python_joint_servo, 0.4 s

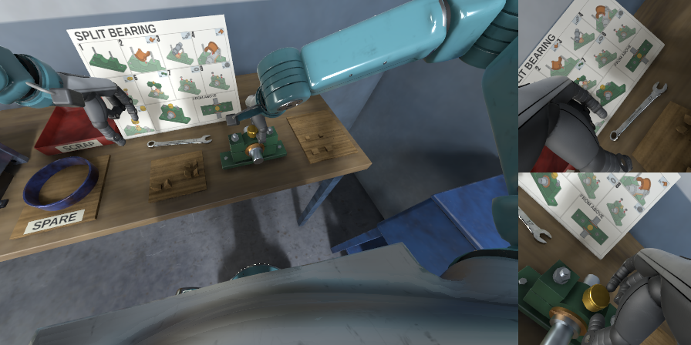R joints 118 29 -111 119 59 -71 95, 496 -77 108, 0 0 -100, 100 7 0, 23, tips 16 21 107, 17 72 108, 6 44 75. L joints 99 60 -76 124 68 -79 53, 496 216 181, 0 0 -100, -98 21 0, 40, tips 16 -9 124, 15 -84 126, 6 -43 74. Torso joints 261. Base. Camera 154 -14 451, 52 -11 -85, -20 -98 0
right.servo_j([2.055, 0.505, -1.942, 2.079, 1.038, -1.232, 1.660])
right.gripper.move(0.023)
right.move_thumb(0.016, 0.021, 0.107)
right.move_index(0.017, 0.072, 0.108)
right.move_middle(0.006, 0.044, 0.075)
left.servo_j([1.729, 1.040, -1.319, 2.159, 1.194, -1.376, 0.923])
left.gripper.move(0.040)
left.move_thumb(0.016, -0.009, 0.124)
left.move_index(0.015, -0.084, 0.126)
left.move_middle(0.006, -0.043, 0.074)
torso.move(0.261)
base.move(0.000, 0.000, 0.000)

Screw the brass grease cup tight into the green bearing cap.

right.servo_j([2.045, 0.468, -1.931, 2.050, 1.043, -1.239, 1.666])
right.move_thumb(0.017, 0.021, 0.106)
right.move_index(0.017, 0.074, 0.108)
